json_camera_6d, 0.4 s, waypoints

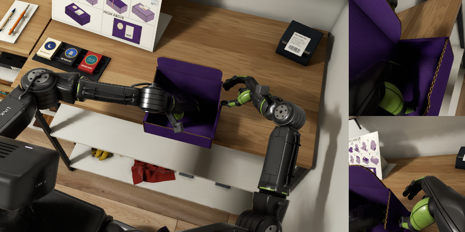R 152 -64 1103, -77 16 61, 23 -84 50, 42, tips 12 19 124, 24 76 125, 6 77 125, -10 40 66, -22 40 59. L 33 12 1200, 0 50 87, -82 49 -28, 45, tips 15 -16 125, 24 -77 126, 6 -76 125, -10 -40 66, -21 -39 60. Base. Camera 1068, 1 -49 -87
{"right": {"position": [0.152, -0.064, 1.103], "rotation": [-0.592, -0.525, -0.612, 0.225, -0.836, 0.500], "gripper": 0.042, "thumb": [0.012, 0.019, 0.124], "index": [0.024, 0.076, 0.125], "middle": [0.006, 0.077, 0.125], "ring": [-0.010, 0.040, 0.066], "little": [-0.022, 0.040, 0.059]}, "left": {"position": [0.033, 0.012, 1.200], "rotation": [0.569, 0.713, -0.409, -0.822, 0.494, -0.282], "gripper": 0.045, "thumb": [0.015, -0.016, 0.125], "index": [0.024, -0.077, 0.126], "middle": [0.006, -0.076, 0.125], "ring": [-0.010, -0.040, 0.066], "little": [-0.021, -0.039, 0.060]}, "base": [0.000, 0.000, 0.000]}

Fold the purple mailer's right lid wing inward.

{"right": {"position": [0.131, -0.073, 1.104], "rotation": [-0.589, -0.526, -0.613, 0.226, -0.836, 0.500], "gripper": 0.016, "thumb": [0.016, 0.040, 0.120], "index": [0.023, 0.065, 0.124], "middle": [0.006, 0.066, 0.123], "ring": [-0.010, 0.040, 0.063], "little": [-0.021, 0.040, 0.057]}, "left": {"position": [0.030, 0.017, 1.210], "rotation": [0.573, 0.714, -0.403, -0.820, 0.493, -0.291], "gripper": 0.044, "thumb": [0.013, -0.020, 0.124], "index": [0.024, -0.077, 0.125], "middle": [0.006, -0.079, 0.127], "ring": [-0.010, -0.040, 0.066], "little": [-0.022, -0.040, 0.059]}, "base": [0.000, 0.000, 0.000]}
